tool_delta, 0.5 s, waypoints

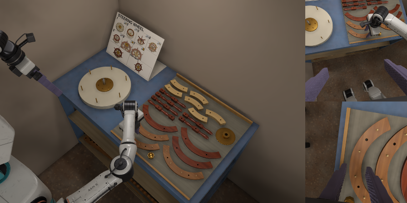R -98 1229 700, 0 100 0, 68 0 74, 44. L -399 781 669, 35 93 9, 68 -19 -71, 128. Base. Camera 1311, 0 80 60, 100 0 0

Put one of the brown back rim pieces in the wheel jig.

R500500557 L500500500
